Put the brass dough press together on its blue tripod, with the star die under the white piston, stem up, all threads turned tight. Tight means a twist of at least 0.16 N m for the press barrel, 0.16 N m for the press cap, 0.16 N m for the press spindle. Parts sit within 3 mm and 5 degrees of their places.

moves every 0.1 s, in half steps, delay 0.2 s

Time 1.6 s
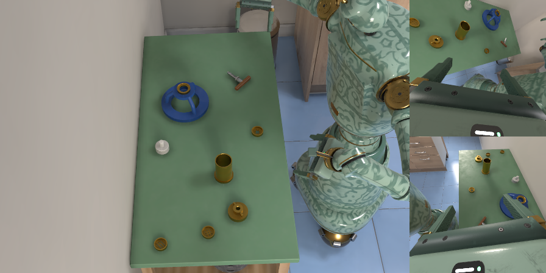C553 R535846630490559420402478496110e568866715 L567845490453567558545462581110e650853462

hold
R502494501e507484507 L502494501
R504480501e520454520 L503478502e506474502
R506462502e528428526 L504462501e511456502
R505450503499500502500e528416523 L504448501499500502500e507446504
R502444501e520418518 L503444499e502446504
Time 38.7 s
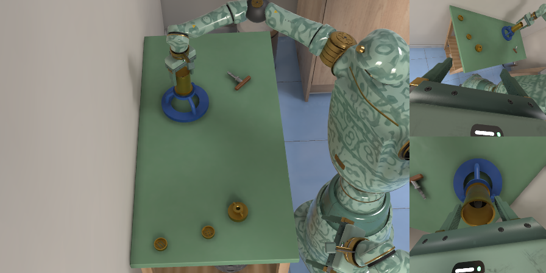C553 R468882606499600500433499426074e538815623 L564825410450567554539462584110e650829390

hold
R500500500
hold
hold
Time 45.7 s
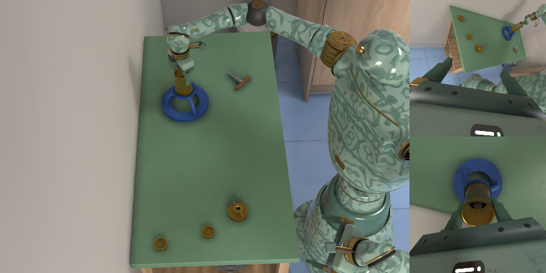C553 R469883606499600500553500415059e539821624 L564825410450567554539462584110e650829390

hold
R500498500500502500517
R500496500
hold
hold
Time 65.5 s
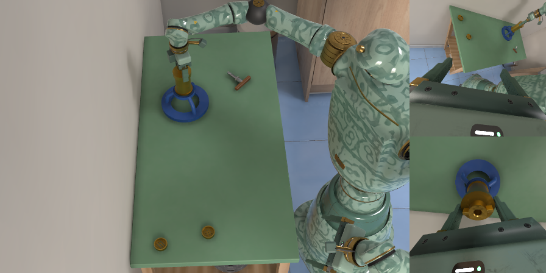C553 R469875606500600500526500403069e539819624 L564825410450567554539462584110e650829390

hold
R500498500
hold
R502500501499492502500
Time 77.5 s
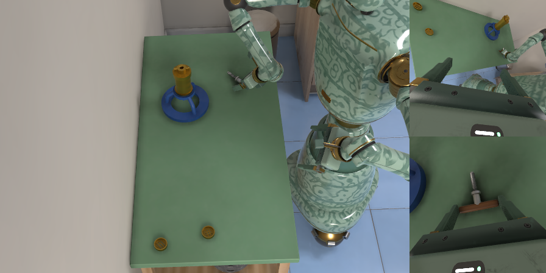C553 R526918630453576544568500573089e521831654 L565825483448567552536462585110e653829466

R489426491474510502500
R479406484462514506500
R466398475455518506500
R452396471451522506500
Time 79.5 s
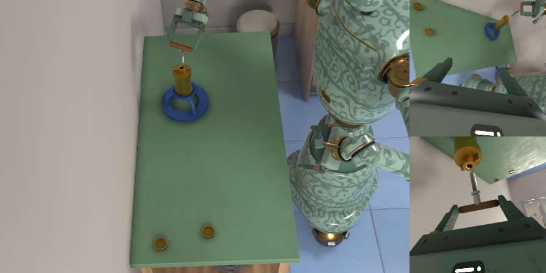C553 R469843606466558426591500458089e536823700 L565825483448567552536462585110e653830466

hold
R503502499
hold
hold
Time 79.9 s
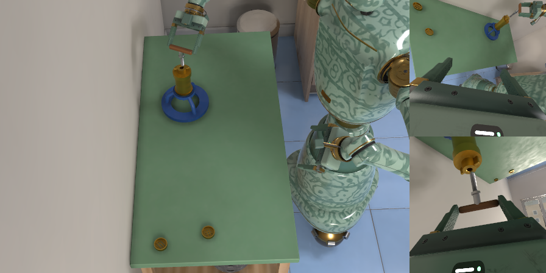C553 R469846606466558426591500458089e536824700 L565825483448567552536462585110e653830466

hold
R500500500
R497504501
R496508499499500502500
R496508499
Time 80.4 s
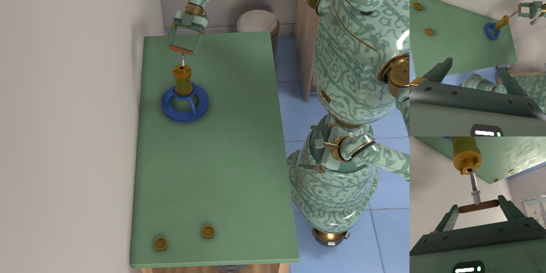C553 R469846606466558426591500458089e536824700 L565825483448567552536462585110e653830466

R498508499
R500508500
R502510501
R502510501
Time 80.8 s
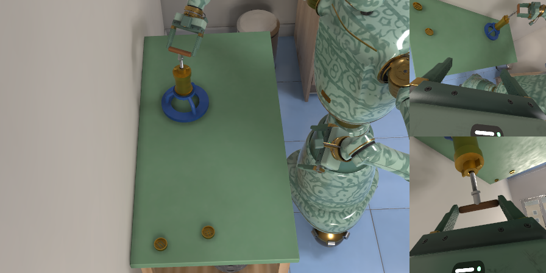C553 R468848606466558426591500458089e536825700 L565825483448567552536462585110e653830466

R502510501
R502510501
R502510501
R500510500
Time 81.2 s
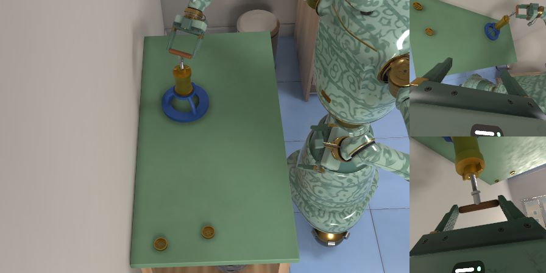C553 R468851606466558426591500458089e536826700 L565825483448567552536462585110e653830466

R500510500
R502510501
R502510501
R502510501
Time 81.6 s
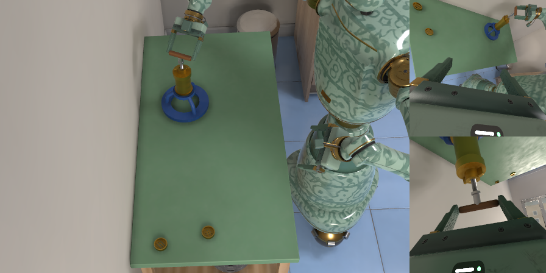C553 R468854606466558426591500458089e536827700 L565825483448567552536462585110e653830466

R500510500
R500508500
R502508501
R503510499
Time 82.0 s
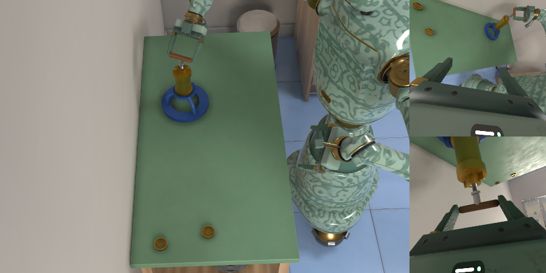C553 R468856606466558426591500458089e536828700 L565825483448567552536462585110e653830466

R502508501
hold
R503502499500500500500
hold
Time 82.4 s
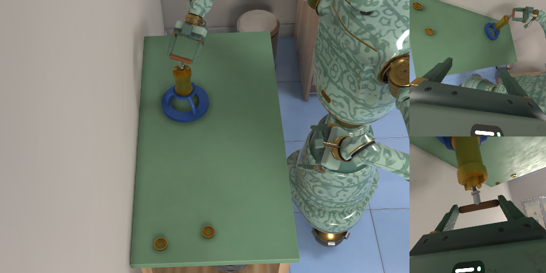C553 R468857606465558426591501458089e536828700 L565825483448567552536462585110e653830466

hold
R500500500500500500521
hold
R500496500
R500496500
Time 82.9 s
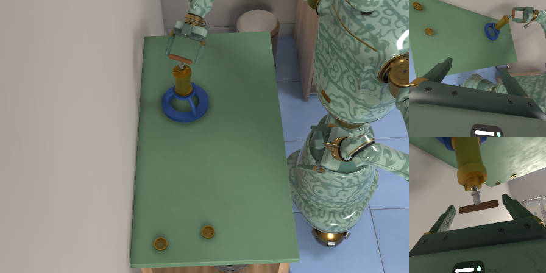C553 R468858606465558426591501458110e536828700 L565825483448567552536462585110e653830466

R500498500509500497500
R500500500520500492500
R499502497533500486500
R498504499544500481500
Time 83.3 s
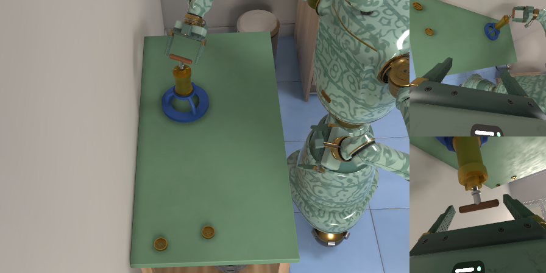C553 R468857606467564430591501458110e534826698 L565825483448567552536462585110e653830466

R498502499551500476500
R500502500554502476500
R499500502556502477500
R501500503556500477500
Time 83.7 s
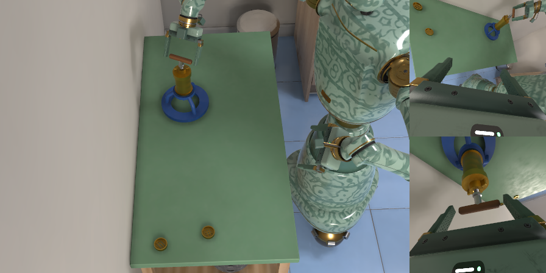C553 R468858605480588457591500459110e527817683 L565825483448567552536462585110e653830466

R502498501549500480500
R502496501540502483500
R501498503529502488500
R501498503520500492500
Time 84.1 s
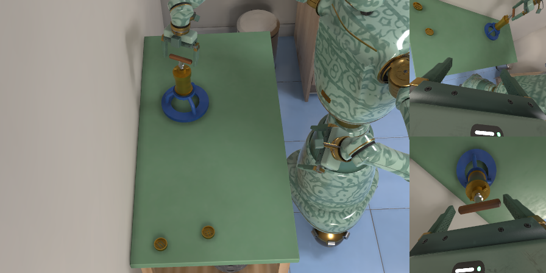C553 R468858606495599491591500458110e523808660 L565825483448567552536462585110e653830466

hold
R500500500503500499500
hold
R502500501
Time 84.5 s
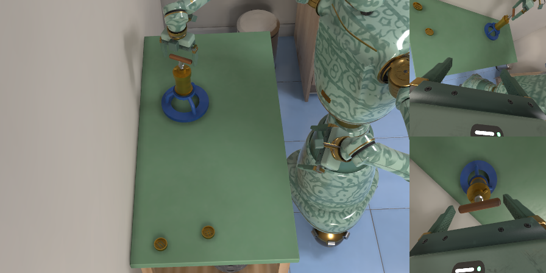C553 R468858606499600500591500458110e523806653 L565825483448567552536462585110e653830466

hold
hold
R507498507
R516496515498498499500
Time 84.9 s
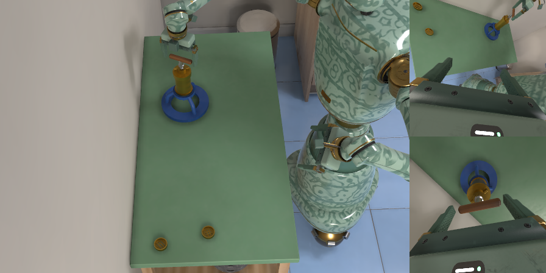C553 R468858606499600500591501458110e523806653 L565825483448567552536462585110e653830466

R527496525498496499500
R536500529498496499500
R548500525500496500500
R559498515500494500500
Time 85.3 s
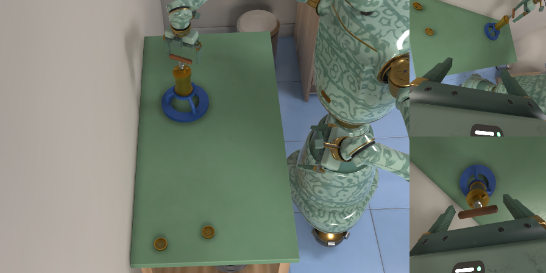C553 R473858610500600499592500460110e524805663 L565825483448567552536462585110e653830466

R566498498501492498500
R565498481501492498500e506490516
R554500461501492498500e501490491
R540500447498490499500
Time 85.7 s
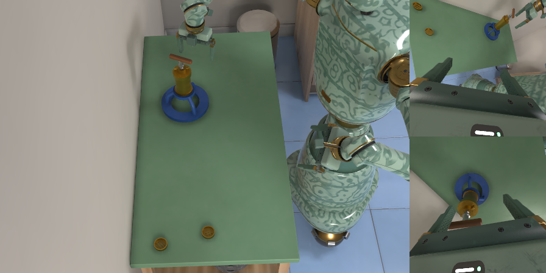C553 R486858610499600499594501465110e526804671 L565825483448567552536462585110e653829466

R515500438498488499500
R489500437501488498500
R463500451501488498500
R444500473500488500500
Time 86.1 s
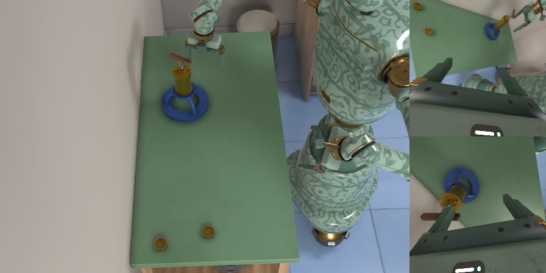C553 R490858597500600500596500473110e524803661 L565825483448567552536462585110e653829466

R435500508499488502500
R440500537499488502500
R461502563499488502500
R488502576499488502500
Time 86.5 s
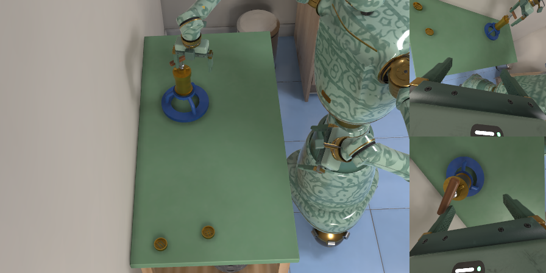C553 R477858597501600500598499482110e523804653 L565825483448567552536462585110e653830466

R522500572499488502500
R551500557500490500500
R567500525500490500500
R571500494501488498500
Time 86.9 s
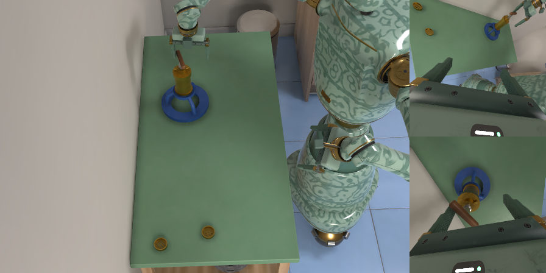C553 R479859611500600499599500490110e524804665 L565825483448567552536462585110e653830466

R556498465501488498500
R531498446501488498500
R499500440500488500500
R470500444500488500500
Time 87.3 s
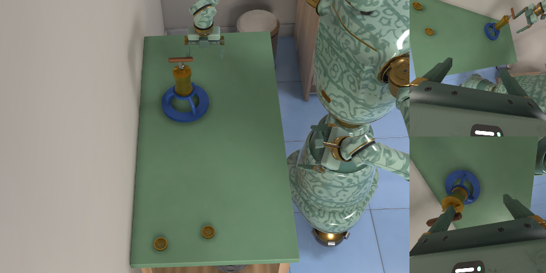C553 R491858608500600499600500498110e526804673 L565825483448567552536462585110e653830466

R444500468500488500500
R433502497500488500500
R436502532499490502500
R452502559499490502500
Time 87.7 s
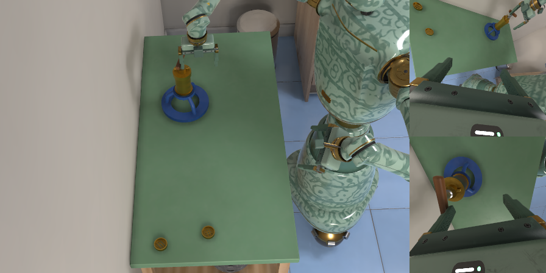C553 R483859598500600500600500507110e524804660 L565825483448567552536462585110e653829466

R482500572499488502500
R513500575500488500500
R543500559500490500500
R562500536500490500500
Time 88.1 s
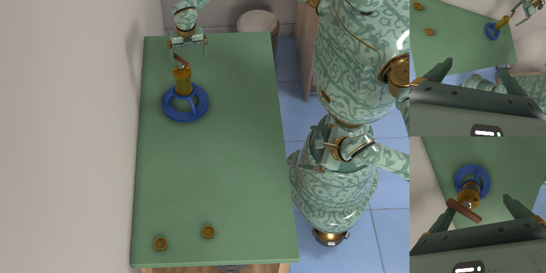C553 R476859611500600499599500516110e524805663 L565825483448567552536462585110e653830466

R567500503502488501500
R559500472500488500500
R534500448501488498500
R507500438501488498500
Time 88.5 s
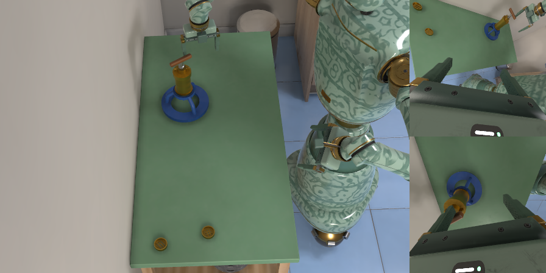C553 R488859616499600499597501525110e527804677 L565825483448567552536462585110e653830466

R475500443500488500500
R448500459500488500500
R432500491500488500500
R431500522500488500500
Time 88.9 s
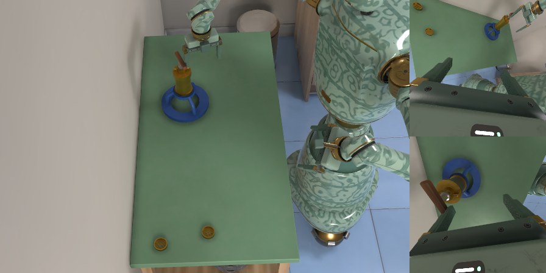C553 R485860603500600500594500534110e524804664 L565825483448567552536462585110e653829466

R447500551497488501500
R471502570499490502500
R505502573501494503500
R534500561
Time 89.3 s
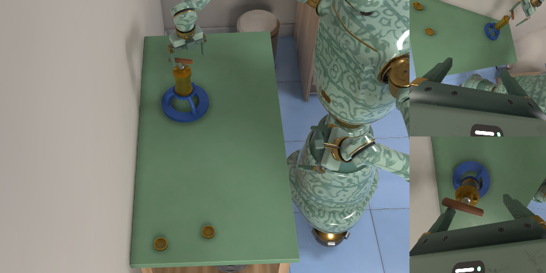C553 R474860612501600499590500543110e524805665 L565825482448567552536462585110e653830466

R548498536e518490560
R551498514500500500500
R542500499
R525500495
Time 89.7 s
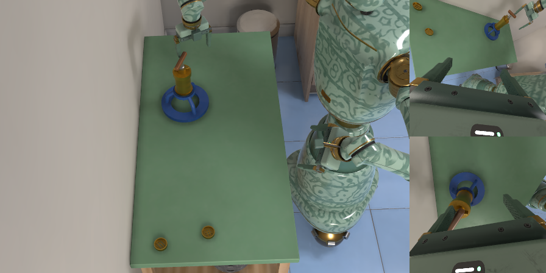C553 R483860620499600499590501544110e528804678 L565825483448567552536462585110e653829466

R501498503
R478498512
R452500511
R433500499
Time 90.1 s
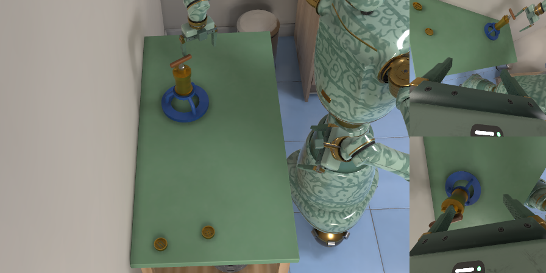C553 R483860621500600499590501544110e528804679 L565825483448567552536462585110e653829466

R432500472
R441500447
R462498437
R485498440
